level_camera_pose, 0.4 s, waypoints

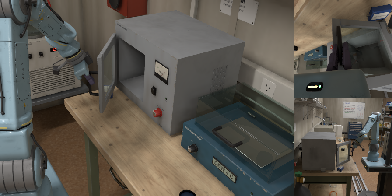R -178 583 1044, 45 89 10, -21 0 98, 10. Camera 1646, 2 53 85, 100 -4 0
R456646511545589510479500598010

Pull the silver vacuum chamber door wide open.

R440646520545589495508501600000
